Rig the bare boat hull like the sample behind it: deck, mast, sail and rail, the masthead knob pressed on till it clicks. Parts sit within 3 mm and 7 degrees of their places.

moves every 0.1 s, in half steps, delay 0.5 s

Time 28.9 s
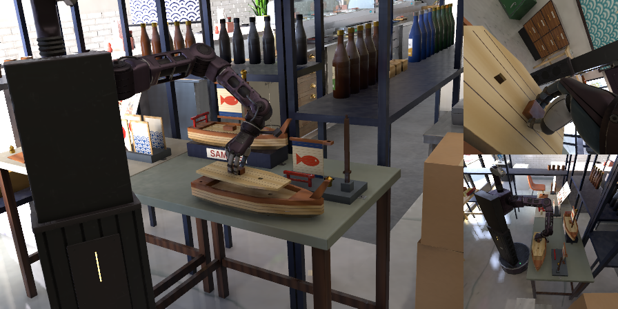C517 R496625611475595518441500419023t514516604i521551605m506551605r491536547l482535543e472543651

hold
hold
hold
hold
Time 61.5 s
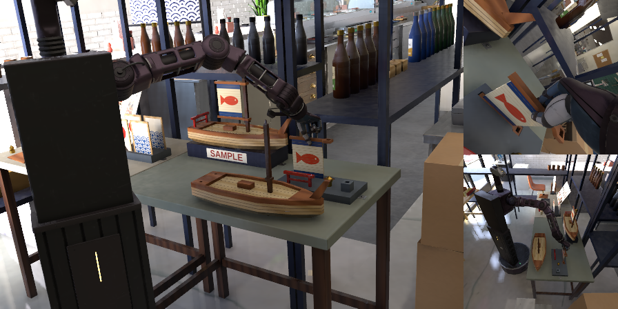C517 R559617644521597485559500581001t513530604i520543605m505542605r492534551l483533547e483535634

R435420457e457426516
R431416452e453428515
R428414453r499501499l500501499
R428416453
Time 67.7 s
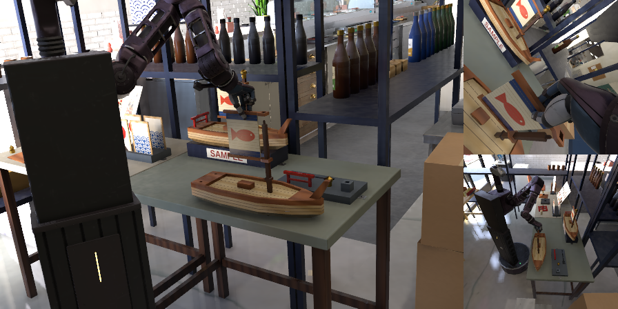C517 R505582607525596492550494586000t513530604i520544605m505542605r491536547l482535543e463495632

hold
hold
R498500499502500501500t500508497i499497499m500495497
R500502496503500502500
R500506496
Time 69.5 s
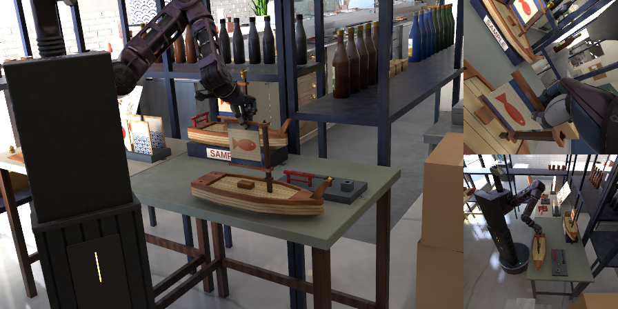C517 R506588607524597494550493586000t513530604i520544605m506542605r491536547l482535543e469500630

R499510506e505512510
R498510503498500499500e504514509
R496508502e503512507
hold
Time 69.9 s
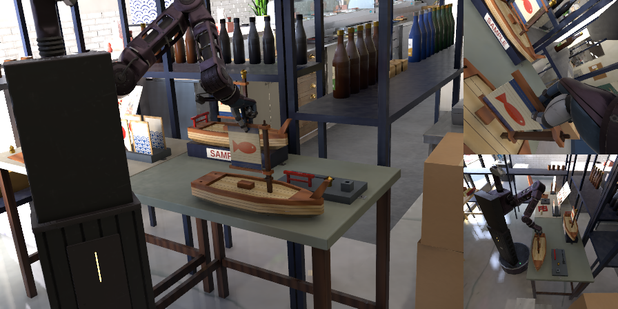C517 R506591607525597493550494586000t513530604i520544605m506542605r491536547l482535543e470501630

R497500501t501508497m499494497
hold
hold
hold
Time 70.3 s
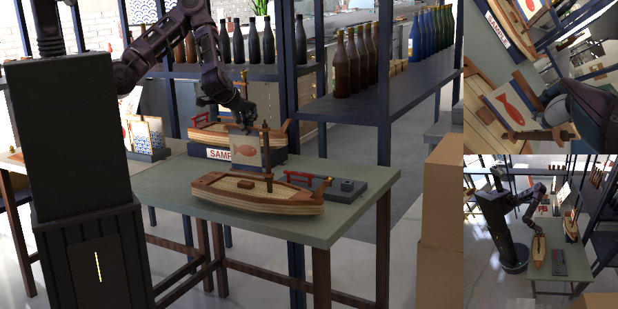C517 R506593608525597492550494586000t513530604i520544605m506542605r491536547l482535543e471504632

Rt500506498i500498499m499497498
Rt500502500i500499500m500499500
Rt500499500i500501500m500501500
Rt500497500i500503500m500503500
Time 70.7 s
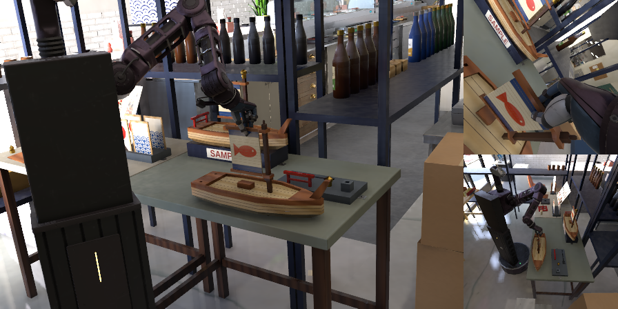C517 R506594608525597492550494586000t513530604i520544605m506541605r491536547l482535543e471505633

Rt500496500i500505500m500504500
hold
Rt500499500i500505500m500508500r500499503l500500502
Rt500502500i500504500l500499503
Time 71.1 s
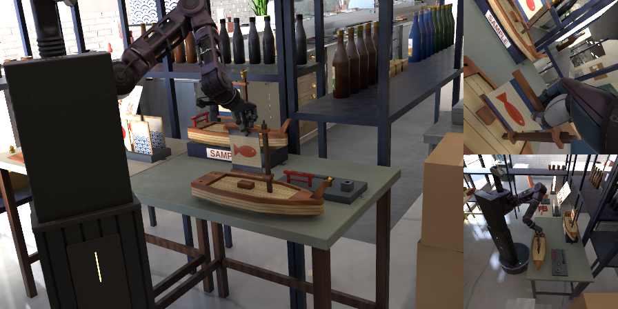C517 R506594608525597492550494586002t513529604i520544605m505542605r491536547l482535543e471505633

Rt499502500r500499506l501498505
Rr500499504
Rr500500503l500500502
Rr500500502l500500501
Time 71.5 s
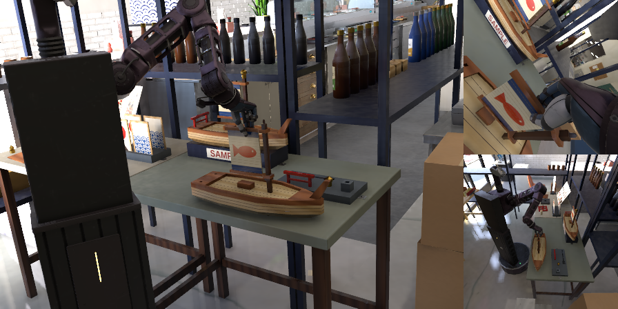C517 R506594608525597492550494586009t513525604i520548605m505545605r491536547l482535543e471505633

Rl500500501
Rt500498500i500502500m500502500l500500501
R496490502t500486500i500514500m500514500r500500501l500500501
R493474503t500485500m500514500
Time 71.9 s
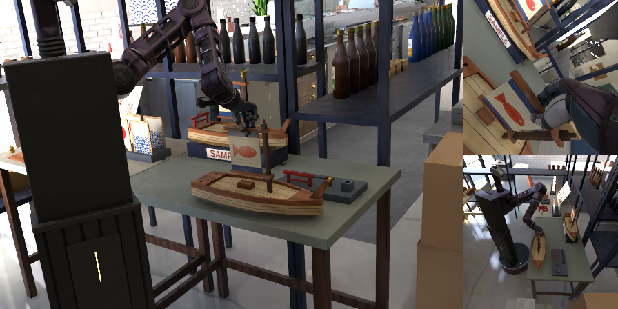C517 R506594608525597492550494586013t513527604i520552605m505552605r491534553l482533548e471505633

R489448503t500489500l501500501
R486426503m500504500
R508438514498502499500
R542478531497504498500
R576514548497504498500
R594532557495504497500e520546529
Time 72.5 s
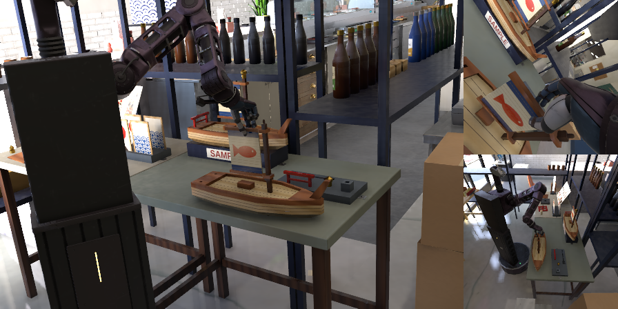C517 R506593608525597492550494586027t512520604i520560606m505560605r491534555l482533549e470504633

R600538558495504497500e525554528
R602540559496506495500e531554519
R595548555496506495500e536552503
R589560551494506494500e540556499
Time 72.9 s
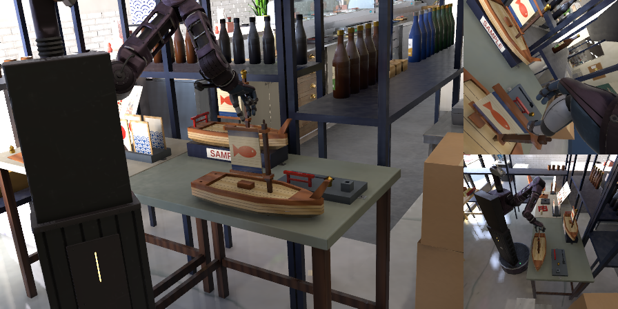C517 R508582611526596491551495586041t512512604i520566605m505567605r491534555l482533550e462498637

R567584540494506494500e544564494
R541604525494506494500
R519618512494506494500
R505618503494504494500
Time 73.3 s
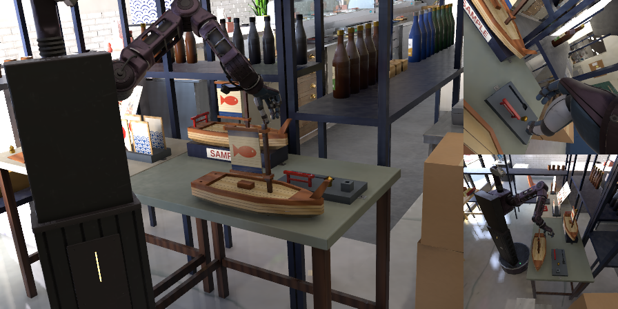C517 R527589622526596487553497585041t512512604i520566605m505567605r491534555l482533550e466507641

R500610500496504495500
R501594498
R502568497498502499500
R503546495
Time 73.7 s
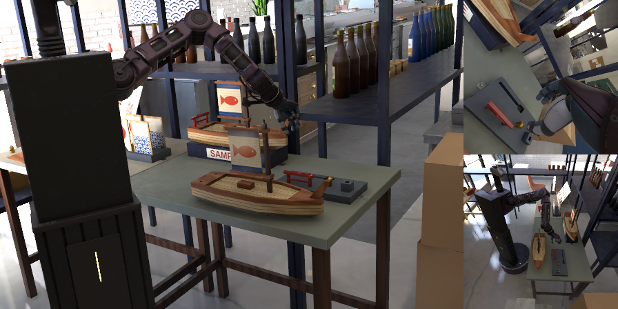C517 R541601629528594482556499583041t512512604i520566605m505567605r491534555l482533550e474518641

R500526496
hold
hold
hold
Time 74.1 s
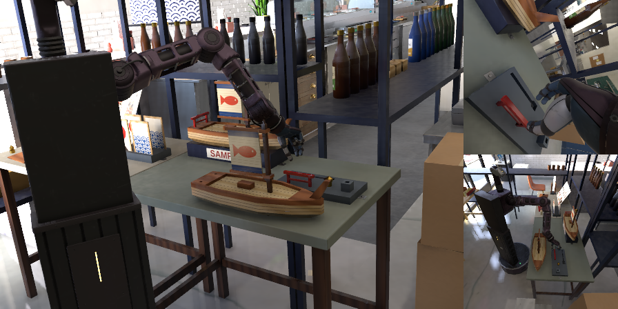C517 R543623630530593478559500581041t512512604i520566605m505567605r491534555l482533550e480532638

R500512500501500498500t500505500i500495500m500495500
R504526498502500497500
R505532496t500505500i500495500m500495500
R502528497t500504500i500495500m500495500
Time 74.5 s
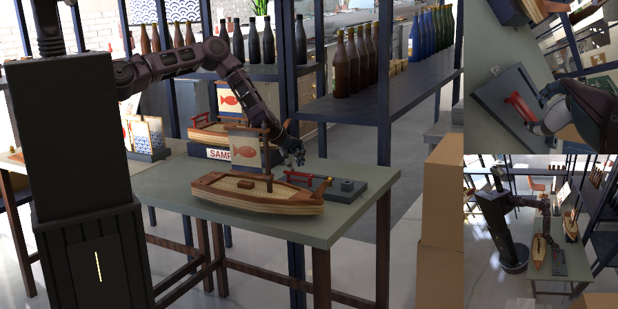C517 R543631629530593478559501581041t512512604i520566605m505567605r491534555l482533550e483537636

R501516498t500503500i500495500m500495500
Rt500503500i500495500m500495500
Rt500503500i500495500m500495500
Rt500504500i500495500m500495500
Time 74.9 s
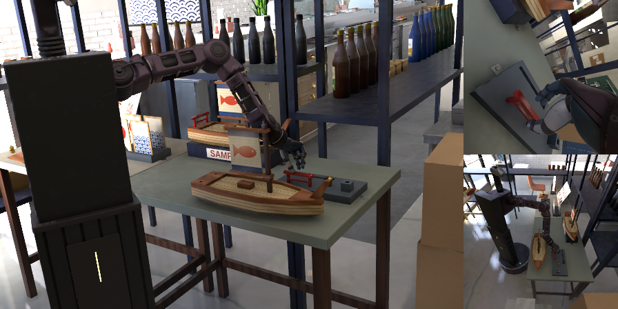C517 R544635629531593478559499581033t512516604i520562605m505562605r491534555l482533550e483539635

Rt500504500i499495500m500495500
Rt500504500i499494500m500495500
Rt500504500i500494500m500495500
Rt500504500i500494500m500495500
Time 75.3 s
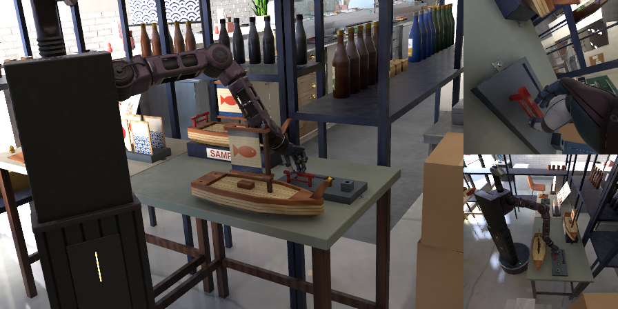C517 R545638629531593478559499581025t513519604i520557605m505557605r491534555l482533550e485542633

Rt500504500i500494500m500495500
Rt500499500i500499499m500495500
Rt500505499i499496498m500499499
Rt501510497i499495498m500498498r500500498l500500498
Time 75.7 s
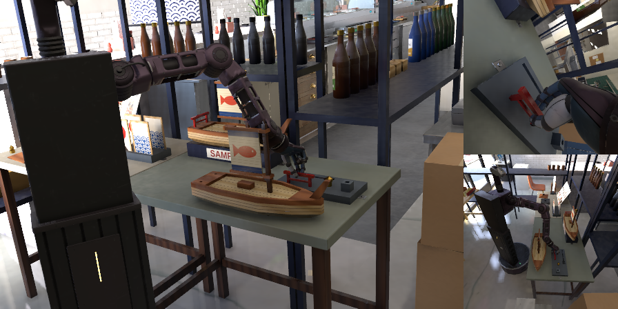C517 R545638629531593478559499581013t513524604i520549606m505550605r491534555l482533550e485542633

Rt501513496i499495498
R497490501t501512497i499494498m499496498r500500498
R497476501i498493498r500500498l501500498
R496458502r500500498
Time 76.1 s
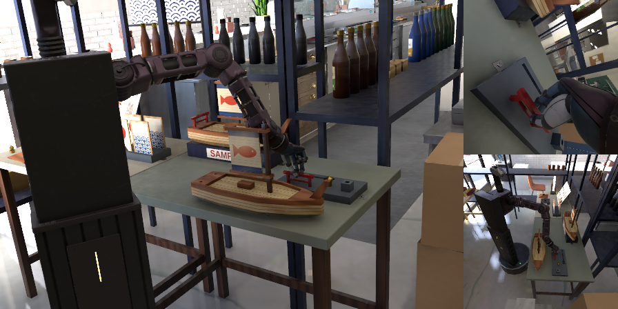C517 R545638629531593479559499581010t513523605i520546606m506546606r491534555l482533550e485542633

R493446503500502500500m500495498r500500498l501500498
R490438508500508500500e480450521
R486434519500514500500r500500498l500500498
R478428531500524500500
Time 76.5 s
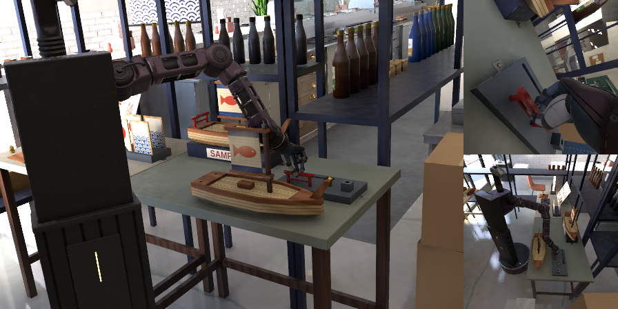C517 R545637629531593479559499581008t513526604i521546606m506547605r492534553l482533548e485542633

R469422542499532502500e443436554
R464418550499540502500r500501498l500501498e430430555
R462416554499542502500
R458418552499542502500
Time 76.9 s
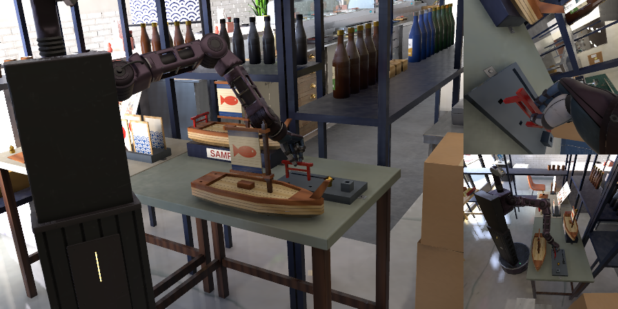C517 R544627630530593478562499579008t512526605i520546606m505547605r492534551l483533546e482535637

R456422548499542502500
R445438539500544500500r500501499l500501500
R432454530500544500500
R416472521497542501500
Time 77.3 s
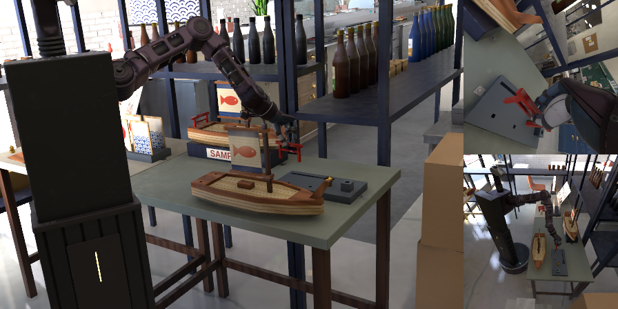C517 R538612638524593472578499563008t512526605i520546606m506547605r492535549l482534544e471521646

R403486515499542502500
R398496509499542502500
R396500508500542500500
R398502505500542500500
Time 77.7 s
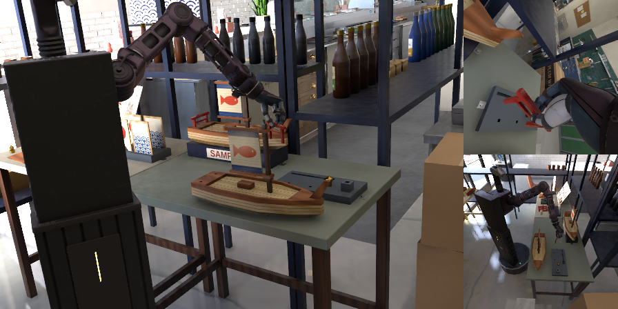C517 R529598646515593466592499538008t512526605i520546606m506547605r492535548l482535543e457510653

R397504502499542502500e420512523
R404512495499542502500
R414524484499542502500
R425538469499544502500
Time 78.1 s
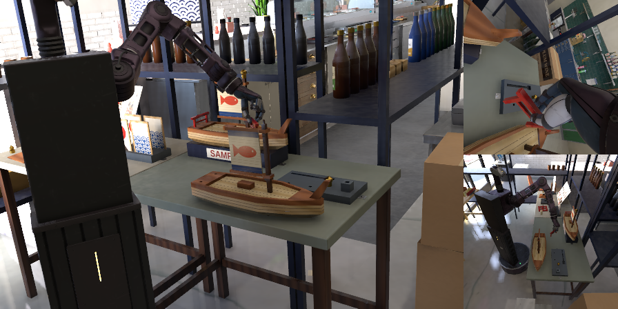C517 R513595648505593463599500514008t512526605i520546606m506547605r492536547l482535543e439508661

R436552455499544502500
R443562448500542500500
R447564446500540500500
R454560453500534500500
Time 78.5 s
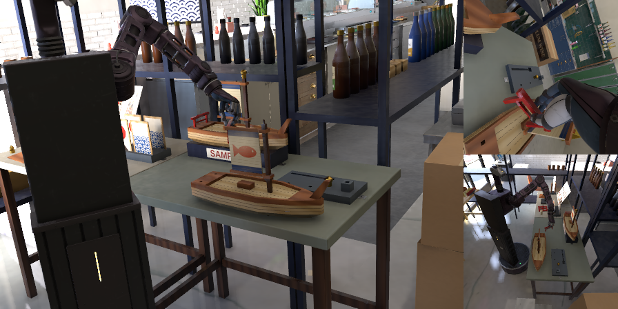C517 R490597649494593463598499482008t512526605i520546606m506547605r492536547l482535543e422510666

R465556462500528500500
R478548475500518500500
R488538485
R494524494502504501500
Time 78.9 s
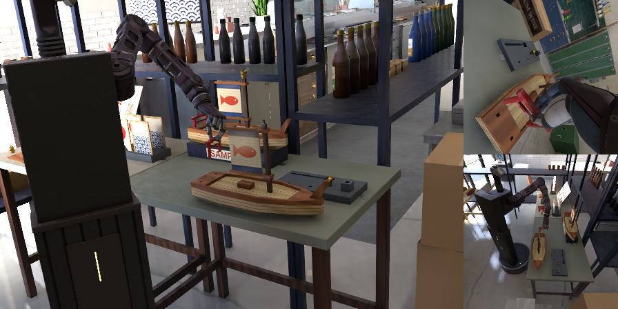C517 R478608640484593466589499455008t512526605i520546606m506547605r492536547l482535543e417516669

R498512496
hold
hold
hold
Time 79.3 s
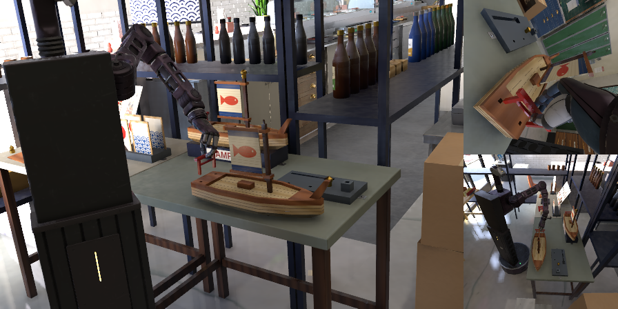C517 R472617634479593469581499441008t512526605i520546606m506547605r492536547l482535543e420524672

hold
hold
hold
Rt503511497
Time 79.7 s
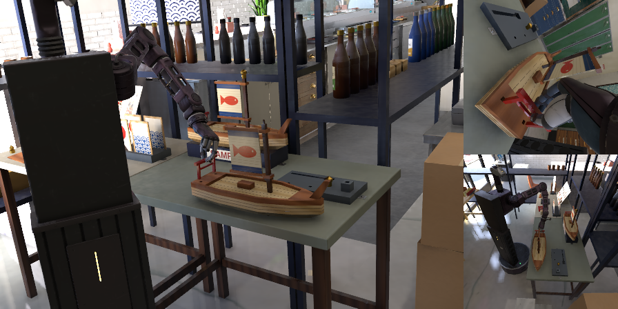C517 R471621633478593470580500440008t512526605i520546606m506547605r492536547l482535543e422527672

hold
hold
R501500498
hold
hold
R498498499
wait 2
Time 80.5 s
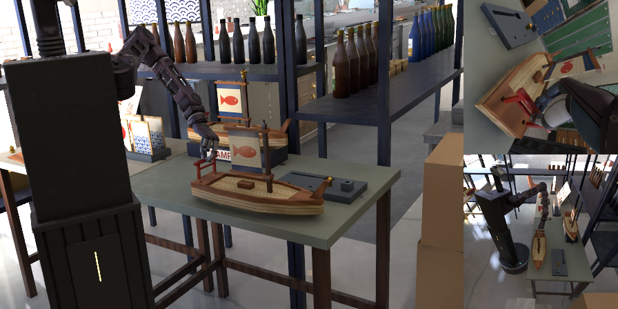C517 R471621633478593470580500440008t513526605i520546606m505546605r492536547l482535543e422527672

R500500496502498497500
R500504496503498495500
R500506496
R499508497
R498508499
R498508499
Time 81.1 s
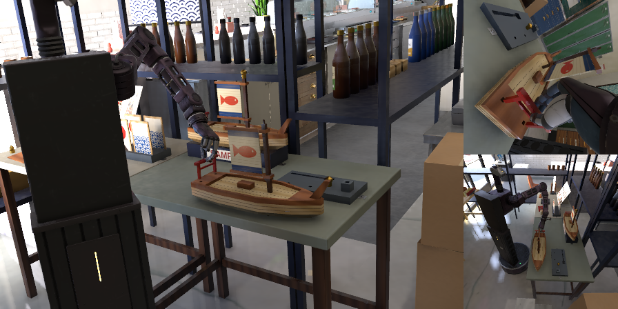C517 R471621633478593470580500440008t513526605i520546606m505546605r492536547l482535543e422527672

R498506499t501511497
R499506497
R499508497
R498512499
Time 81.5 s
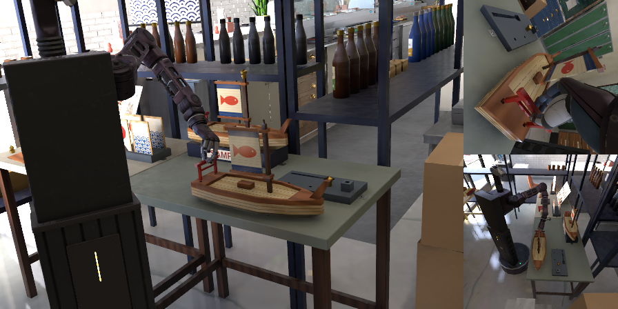C517 R472622633480594471580499440008t513526605i520546606m505546605r492536547l482535543e422528673

R498512499
R498512499
R498512499
hold
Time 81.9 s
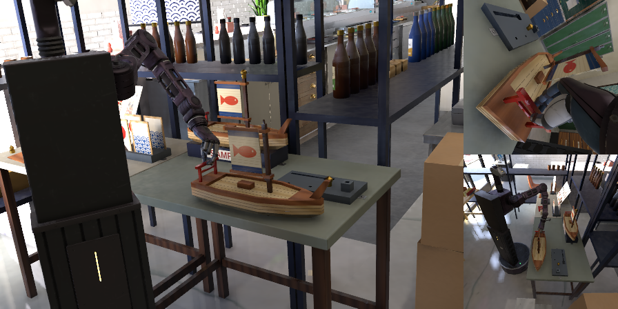C517 R472623633480594471580499440008t513526605i520546606m505546605r492536547l482535543e422529673

hold
hold
R499502497
R499504497498500499500
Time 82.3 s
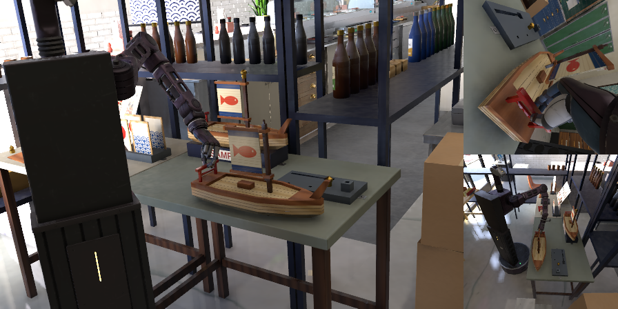C517 R472626633480594471580499440008t513526605i520546606m505546605r492536547l482535543e423531673

R497506498
R498498499500500500500
hold
hold
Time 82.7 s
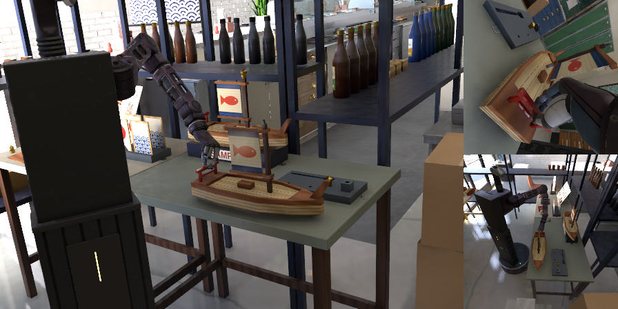C517 R472627633480594471580499440008t513526605i520546606m505546605r492536547l482535543e423532674

hold
hold
hold
R498500499t501509498i499494498m500497499
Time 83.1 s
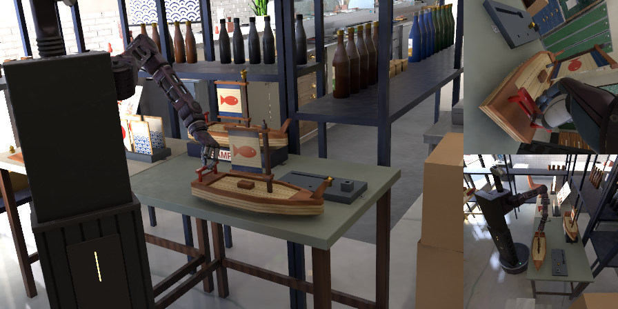C517 R472627633480593471580498440008t513526605i520546606m505546605r492536547l482535543e423533674

Rt500504499i500498499m500499499
R498500499499500497500t500499500i500501500m500501500
Rt500497500i500503500m500503500
Rt500495500i500505500m500505500
Rt500493500i499512499m500510500r500500501l500500501
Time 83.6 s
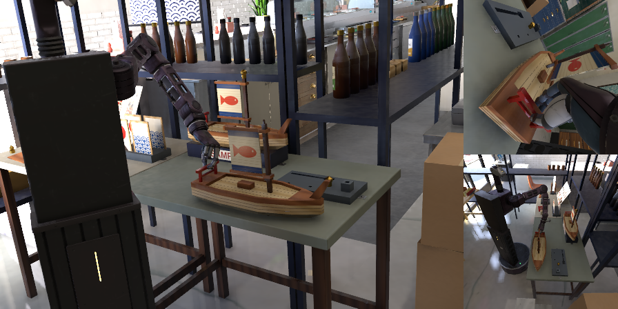C517 R472627633480594471580499440008t513526605i520546606m505546605r492536547l482535543e423532674

Rt500497500i499509499m500508500r500498505l501498503
Rt500501500r500499504l500498504
Ri500501500l500499502
Rr500500502l500500501
